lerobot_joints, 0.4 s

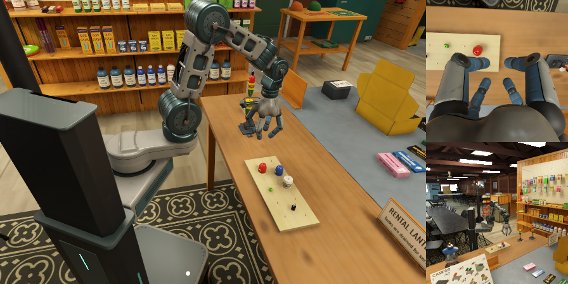R joints 55 -9 12 118 -1 50 -36, 388 -374 941, 0 1 -100, 99 -17 0, 46, tips 0 -32 157, 33 0 157, 0 32 157, -32 0 157. Torso joints 591. Base. Camera -453 -452 1505, 76 25 -60, 33 -94 2
{"j1.pos": 55.4, "j2.pos": -9.5, "j3.pos": 12.1, "j4.pos": 117.6, "j5.pos": -0.6, "j6.pos": 50.4, "j7.pos": -35.6, "grip.pos": 28, "thumb_x.pos": 0.0, "thumb_y.pos": -32.4, "thumb_z.pos": 157.1, "index_x.pos": 32.9, "index_y.pos": 0.0, "index_z.pos": 157.3, "middle_x.pos": 0.0, "middle_y.pos": 32.2, "middle_z.pos": 157.3, "ring_x.pos": -32.3, "ring_y.pos": 0.0, "ring_z.pos": 157.4, "t1.pos": 591.5, "forward.pos": 0.0, "left.pos": 0.0, "turn_left.pos": 0.0}

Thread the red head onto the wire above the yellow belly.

{"j1.pos": 60.5, "j2.pos": -7.5, "j3.pos": 17.4, "j4.pos": 124.3, "j5.pos": 0.0, "j6.pos": 38.1, "j7.pos": -40.4, "grip.pos": 29, "thumb_x.pos": 0.0, "thumb_y.pos": -32.4, "thumb_z.pos": 157.1, "index_x.pos": 32.5, "index_y.pos": 0.0, "index_z.pos": 157.2, "middle_x.pos": 0.0, "middle_y.pos": 32.0, "middle_z.pos": 157.3, "ring_x.pos": -32.9, "ring_y.pos": 0.0, "ring_z.pos": 157.4, "t1.pos": 591.5, "forward.pos": 0.0, "left.pos": 0.0, "turn_left.pos": 0.0}
